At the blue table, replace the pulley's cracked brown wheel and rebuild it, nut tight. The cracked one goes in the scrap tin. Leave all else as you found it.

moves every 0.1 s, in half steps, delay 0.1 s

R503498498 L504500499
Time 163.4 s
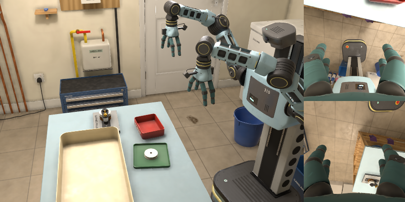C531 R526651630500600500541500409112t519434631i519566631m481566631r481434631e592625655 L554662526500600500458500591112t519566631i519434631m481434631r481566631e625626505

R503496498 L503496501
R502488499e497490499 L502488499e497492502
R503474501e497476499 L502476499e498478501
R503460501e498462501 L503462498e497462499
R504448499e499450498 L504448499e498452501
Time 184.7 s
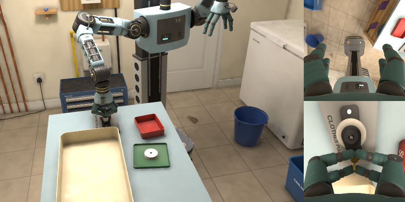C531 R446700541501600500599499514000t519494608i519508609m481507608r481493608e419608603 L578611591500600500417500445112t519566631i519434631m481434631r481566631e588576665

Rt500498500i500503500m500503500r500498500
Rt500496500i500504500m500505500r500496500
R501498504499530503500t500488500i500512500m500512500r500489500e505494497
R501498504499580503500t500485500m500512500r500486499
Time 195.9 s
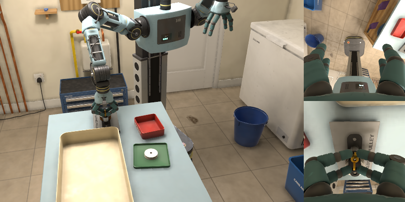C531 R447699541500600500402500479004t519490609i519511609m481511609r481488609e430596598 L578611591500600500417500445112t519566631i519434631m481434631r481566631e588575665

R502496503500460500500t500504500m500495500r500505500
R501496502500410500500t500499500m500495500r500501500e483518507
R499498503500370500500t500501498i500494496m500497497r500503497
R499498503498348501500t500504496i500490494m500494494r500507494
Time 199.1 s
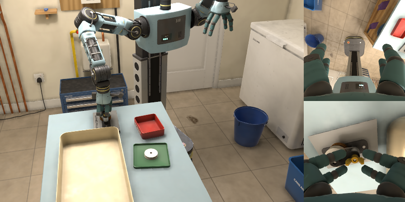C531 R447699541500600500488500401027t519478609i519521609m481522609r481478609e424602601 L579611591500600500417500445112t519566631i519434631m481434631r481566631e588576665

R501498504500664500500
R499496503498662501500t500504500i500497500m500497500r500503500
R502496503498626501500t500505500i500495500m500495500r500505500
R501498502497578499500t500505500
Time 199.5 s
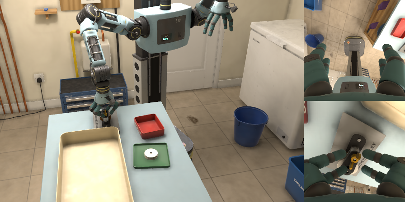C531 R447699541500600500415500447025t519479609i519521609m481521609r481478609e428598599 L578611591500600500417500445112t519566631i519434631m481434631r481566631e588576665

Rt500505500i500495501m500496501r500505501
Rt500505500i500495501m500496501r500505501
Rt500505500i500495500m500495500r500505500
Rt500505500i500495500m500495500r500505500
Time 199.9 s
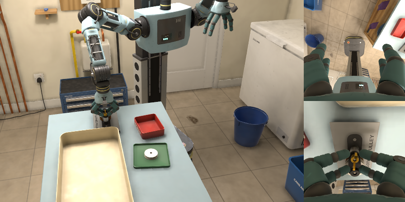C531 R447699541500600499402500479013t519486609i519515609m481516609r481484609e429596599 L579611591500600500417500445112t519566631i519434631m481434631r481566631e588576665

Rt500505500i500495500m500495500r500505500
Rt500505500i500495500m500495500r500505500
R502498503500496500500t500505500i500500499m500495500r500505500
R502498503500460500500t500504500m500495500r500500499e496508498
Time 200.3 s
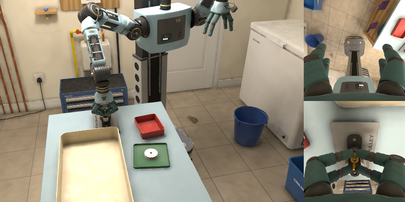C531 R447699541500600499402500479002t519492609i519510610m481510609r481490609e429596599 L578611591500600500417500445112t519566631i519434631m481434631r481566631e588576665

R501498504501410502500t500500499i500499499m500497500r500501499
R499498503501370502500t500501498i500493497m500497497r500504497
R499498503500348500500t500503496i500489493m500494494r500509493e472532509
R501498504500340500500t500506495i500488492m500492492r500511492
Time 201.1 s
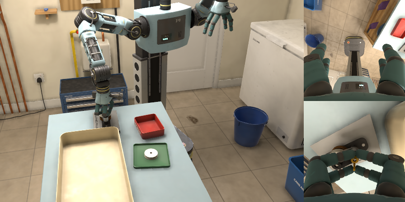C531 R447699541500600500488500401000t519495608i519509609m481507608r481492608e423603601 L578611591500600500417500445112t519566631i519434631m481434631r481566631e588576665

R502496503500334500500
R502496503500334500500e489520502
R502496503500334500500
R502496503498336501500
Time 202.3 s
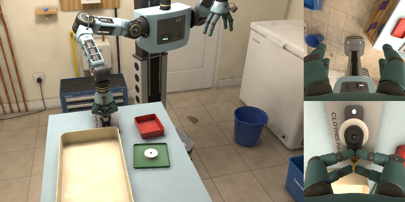C531 R447699541500600500598499522002t519493609i519510609m481508608r481489609e419609604 L579611591500600500417500445112t519566631i519434631m481434631r481566631e588576665

R499498503500590500500t500485500i500510500r500486499e507492496
R499498503498632501500t500489501m500509501r500491500
R499498503501652502500t500496501r500498500
R501498502500660500500
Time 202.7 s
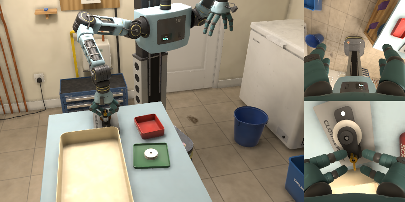C531 R447699541500600500599500486026t519479609i519521609m481520609r481477609e420608603 L579611591500600500417500445112t519566631i519434631m481434631r481566631e588576665

R499498503500664500500m500501500e512484492
R499498503500664500500
R499498503500664500500
R502498503500664500500e518478491
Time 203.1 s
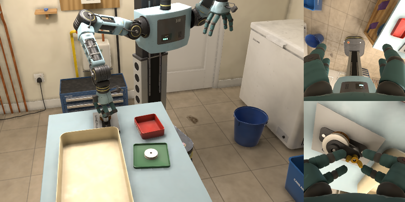C531 R447699541500600500562500421027t519479609i519521609m481521609r481478609e421605602 L578611591500600500417500445112t519566631i519434631m481434631r481566631e588576665

R501498504500666500500
R501498502498666501500
R499498503500664500500e524474489
R499498503500664500500
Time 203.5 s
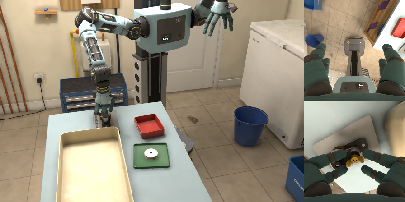C531 R447699541500600500466500406027t519479609i519521609m481521609r481478609e424601601 L579611591500600500417500445112t519566631i519434631m481434631r481566631e588576665

R499496503500662500500t500504500i500496500m500496500r500503500
R502496503498626501500t500505500i500495500m500495500r500505500
R502498503498578501500t500505500i500495500m500495500
Rt500505500i500495500m500495500r500505500
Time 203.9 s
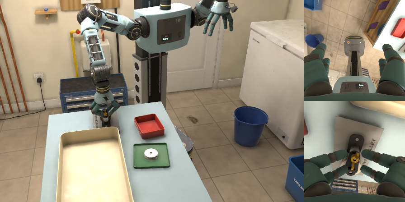C531 R447699541500600500407500464021t519482609i519519609m481519609r481480609e428597599 L579611591500600500417500445112t519566631i519434631m481434631r481566631e588576665

Rt500505500i500495500m500495500r500505500
R499498503t500505500i500495500m500495500r500505500
Rt500505500i500495500m500495500r500505500
Rt500505500i500495500m500495500r500505500
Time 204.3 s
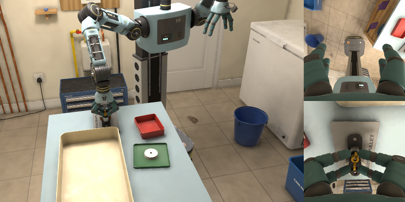C531 R447699541500600500402500479011t519487609i519514609m481514609r481485609e429596599 L579611591500600500417500445112t519566631i519434631m481434631r481566631e588576665

Rt500505500i500497500m500495500r500505500
R501498502500496500500t500505500i500501500m500495500r500505500
R502498503500458500500m500495500r500502500e493510500
R501498502500410500500t500501498i500495497m500498498r500503498
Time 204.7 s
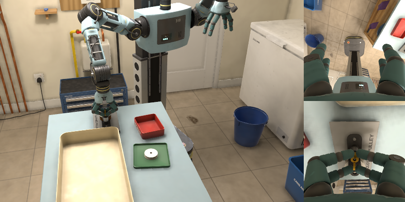C531 R447699541500600500402500479001t519493609i519511610m481508609r481491609e429596599 L578611591500600500417500445112t519566631i519434631m481434631r481566631e588576665

R499498503500370500500t500502497i500490494m500495495r500506495e477526508
R499498503500348500500t500504496i500487491m500492492r500510492
R501498502500340500500t500505496
R502496503500336500500i500490493e477528508
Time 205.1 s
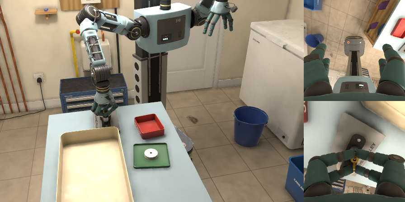C531 R447699541500600500422500437000t519494608i519510609m481507609r481492609e426599600 L578611591500600500417500445112t519566631i519434631m481434631r481566631e588576664

R502496503500336500500
R502496503500334500500t500504497
R502496503500334500500
R502496503500334500500e488524503
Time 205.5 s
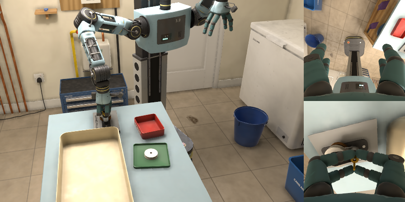C531 R446699541500600500511500401000t519494608i519509609m481506608r481492608e422604602 L578611591500600501417500445112t519566631i519434631m481434631r481566631e588575665

R503496505500336500500
R503496505500336500500
R503496505500336500500
R503496505498338501500
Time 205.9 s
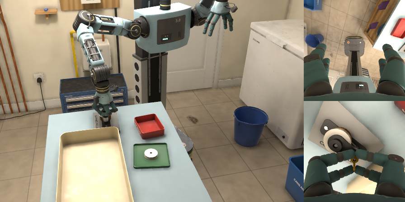C531 R446699541501600500585500447000t519494608i519509609m481506608r481492608e420607603 L578611591500600500417500445112t519566631i519434631m481434631r481566631e588576665

R503496505498376501500
R503496505498424501500t500504497i500492494m500494495r500507494
Rt500502499i500497498m500497498r500503498
R502496506500486500500t500499500i500501500m500501500r500499500
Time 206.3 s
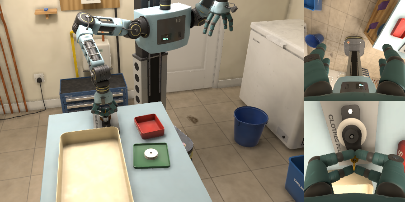C531 R447699541500600500599500512000t519494608i519509609m481506608r481492608e419609604 L578611591500600500417500445112t519566631i519434631m481434631r481566631e588576665

Rt500497500i500503500m500503500r500497500
R502498506500502500500t500495500i500505500m500505500r500496500
R501498504500540500500t500488499i500514499m500514500r500487499e506496494
R501498504500590500500t500487500i500511500r500486499
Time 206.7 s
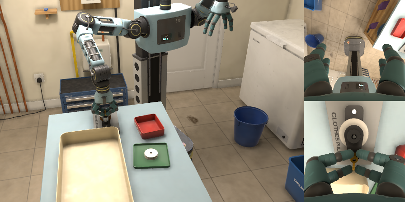C531 R447699541500600500597500522003t519492608i519511609m481508608r481489609e419609604 L579611591500600500417500445112t519566631i519434631m481434631r481566631e588576665

R499498503500630500500t500491501i500507500m500509501r500491500
R501498502500652500500r500497500
R501498502500660500500r500501500e512488490
R501498502500664500500m500501500
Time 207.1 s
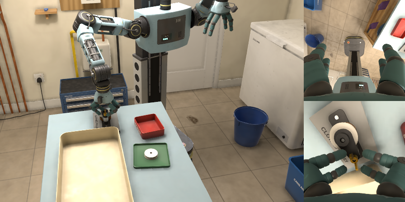C531 R447699541500600500594500466026t519479609i519522609m481520609r481477609e420607603 L579611591500600500417500445112t519566631i519434631m481434631r481566631e588576665

R499498503500664500500
R499498503500666500500
R499498503500666500500e518478491
R499498503500666500500
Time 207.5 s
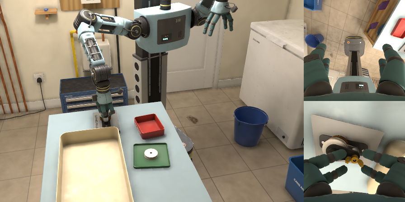C531 R447699541500600500532500405026t519479609i519522609m481521609r481478609e422605602 L579611591500600500417500445112t519566631i519434631m481434631r481566631e588576665

R501498504500664500500
R502498503500664500500
R502498503500664500500e527474487
R499498503500662500500t500504500i500497500m500496500r500503501
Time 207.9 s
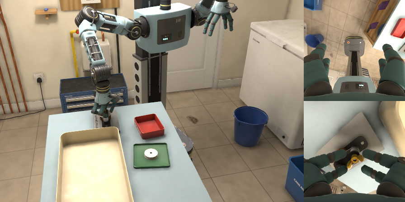C531 R447699541500600500446500416026t519479609i519522609m481521609r481478609e425601601 L579611591500600500417500445112t519566631i519434631m481434631r481566631e588576665

R501498502500624500500t500505500i500495500m500495500r500504501
R501496502498576501500t500505500m500495500r500505500
R499496503498536501500t500505500i500495500m500495500r500505500
Rt500505500i500495500m500495500r500505500
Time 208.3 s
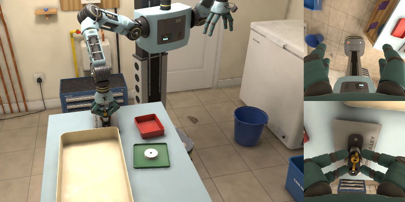C531 R447699541500600500404500473018t519483609i519518609m481517609r481482609e429597599 L579611591500600500417500445112t519566631i519434631m481434631r481566631e588576665

R499498503500504500500t500505500i500495500m500495500r500505500
Rt500505500i500495500m500495500r500505500
Rt500505500i500495500m500495500r500505500
Rt500505500i500495500m500495500r500505500
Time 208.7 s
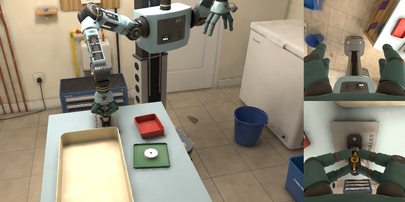C531 R447699541500600500402500479007t519489609i519512609m481512609r481487609e429597599 L578611591500600500417500445112t519566631i519434631m481434631r481566631e588576665

R501498504500496500500t500505500i500501500m500495500r500505500
R502498503500462500500i500501500m500495500r500503500
R501498504500416500500t500501498i500496497m500498498r500503497e483516507
R499500503500378500500t500503496i500490494m500494495r500507494
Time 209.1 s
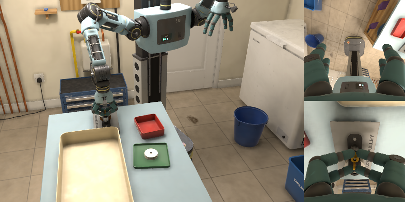C531 R447699541500600500403500477001t519494610i519511610m481508609r481491610e429597599 L578611591500600500417500445112t519566631i519434631m481434631r481566631e588576665

R499500503500358500500t500504495i500486490m500491491r500510491
R502498503499350498500i500489492m500492492e477528508
R502496503499348498500i500490493m500492493r500509493
R502496503500348500500m500493495r500508494
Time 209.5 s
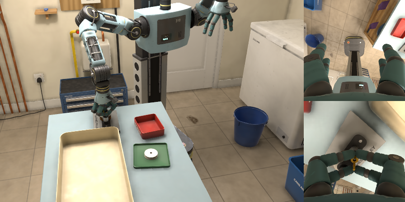C531 R447699541500600500442500418000t519494608i519509608m481506608r481492608e425601601 L578611591500600501417500445112t519566631i519434631m481434631r481566631e588576665

R502496503498346501500
R502496503498346501500m500493494e486522504
R502496503498346501500
R502496503500346500500
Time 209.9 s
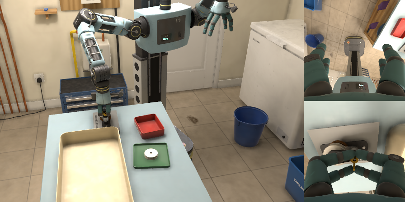C531 R446699541500600500522500402000t519494608i519509608m481506608r481492608e422604602 L578611591500600500417500445112t519566631i519434631m481434631r481566631e588576665

R503496505500346500500
R503496505500346500500
R503496505498346501500e494514502
R503496505498346501500
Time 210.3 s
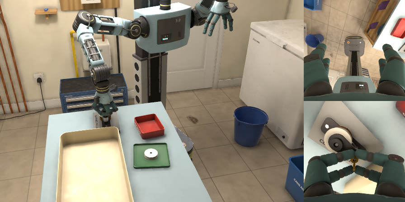C531 R446699541501600500587499451000t519494608i519509608m481506608r481492608e420607603 L578611591500600501417500445112t519566631i519434631m481434631r481566631e588575665

R503496505498346501500
R503496505498346501500
R502496506500346500500
R501496504498346501500
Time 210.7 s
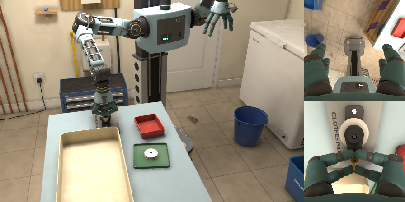C531 R447699541501600500595499532000t519494608i519508608m481506608r481492608e419609604 L578611591500600500417500445112t519566631i519434631m481434631r481566631e588576665

R501498504498350501500
R501496504498384501500
R501494504501430502500
R501492504501468502500
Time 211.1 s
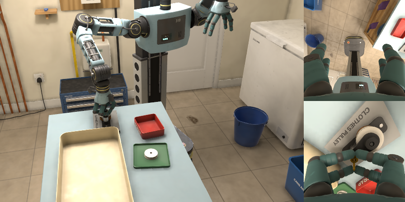C531 R447699541501600500550500587000t519494608i519508608m481506608r481492608e418611604 L579611591500600500417500445112t519566631i519434631m481434631r481566631e588576665

Re503496498
hold
hold
hold
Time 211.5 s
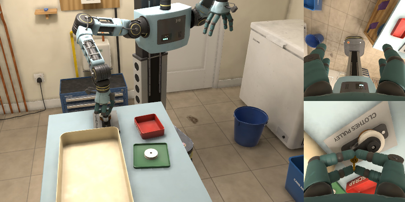C531 R447698541500600500530500595000t519494608i519508608m481506608r481492608e418610604 L579611591500600500417500445112t519566631i519434631m481434631r481566631e588576665

hold
R501494502
R501490502
R501480504
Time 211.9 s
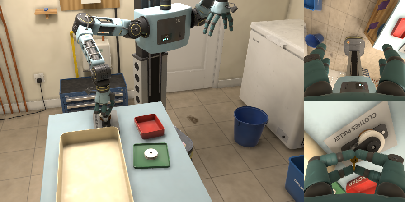C531 R447698541500600500530500595000t519494608i519508608m481506608r481492608e418610604 L578611591500600500417500445112t519566631i519434631m481434631r481566631e588576665

R503472505
R512466511500506500500
R528466520500516500500
R556476535500532500500t500503499i500494496m500497499r500503498
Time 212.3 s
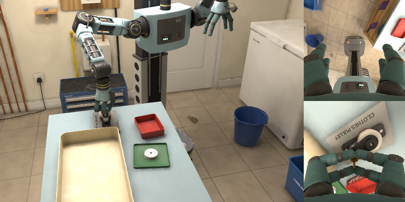C531 R447695541500600500531500595000t519494608i519508608m481505607r481493607e418608605 L579611591500600500417500445112t519566631i519434631m481434631r481566631e588576665

R583488550500548500500i500494495
R604496563500558500500t500504498i500493495m500497498r500504498
R614502571499564498500t500505497i500492494m500495497r500505497
R619504575499568498500t500505496i500491493m500494496r500506496e511518476
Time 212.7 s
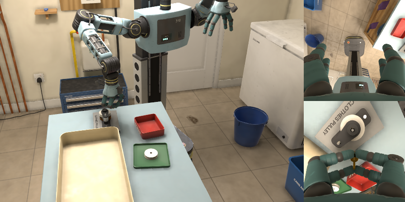C531 R458692547499600500551500586000t519493609i519509609m481506608r481493607e419606605 L579611591500600500417500445112t519566631i519434631m481434631r481566631e588576664

R622504576501570497500i500491492m500494495r500506495e509538470
R623504574502568499500t500505496e506568462
R621506574502566499500e499644462
R602510564501562497500e505716478
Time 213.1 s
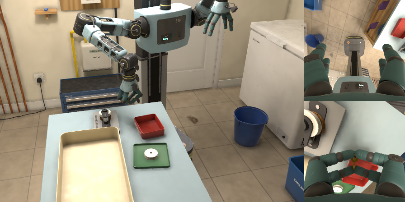C531 R475693557499600500575501566000t519494608i519508608m481505607r481493607e420610601 L579611591500600500417500445112t519566631i519434631m481434631r481566631e588576664

R583514553499560498500
R572518544499556498500
R567536540499544498500
R559562535497528499500
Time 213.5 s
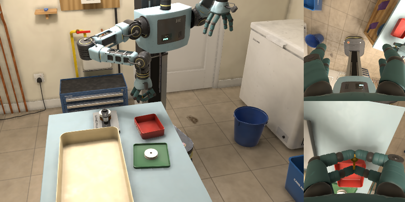C531 R492695568500600501594500534000t519494608i519508608m481505607r481493607e422641598 L578611591500600500417500445112t519566631i519434631m481434631r481566631e588576664

R543584525i500491493m500495497r500505497
R523596516500506500500
R510588508m500495496r500506496
R503572505
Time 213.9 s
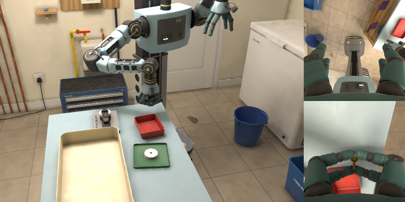C531 R500707572500600500598500522000t519494608i519508608m481505607r481493607e428655598 L579611591500600500417500445112t519566631i519434631m481434631r481566631e588576664

R501548504
R501526504m500495496r500505496
Rt500502498i500496497m500498498r500502498
Rt500499500i500501500m500501500r500499500
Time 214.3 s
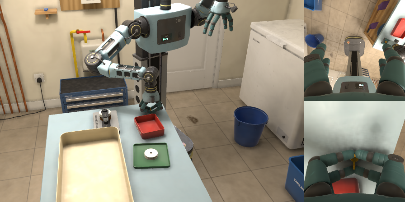C531 R500716572500600501598500521000t519494608i519508608m481505607r481493607e429658600 L578611591500600500417500445112t519566631i519434631m481434631r481566631e588576664

R499500503t500497500i500503500m500503500r500497500
Rt500496500i500504500m500505500r500496500
Rt500488500i500513500m500514500r500487500
Rt500485501i500514501m500516501r500485501
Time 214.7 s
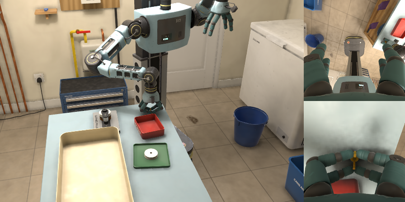C531 R500717572500600500598500522004t519491608i519511608m481508607r481491607e429658600 L579611591500600500417500445112t519566631i519434631m481434631r481566631e588576664

Rt500489501i500510500m500512501r500489501
Ri500504500
Rm500502501
R501488502
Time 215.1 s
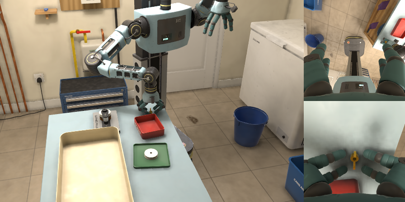C531 R500717572500600500598500522029t519477609i519523609m481522608r481478608e429658600 L579611591500600500417500445112t519566631i519434631m481434631r481566631e588576664

R501472502
R498446501
R496422501t500498501i500502501m500502501r500498501
R484406494t500497501i500503501m500503501r500496502
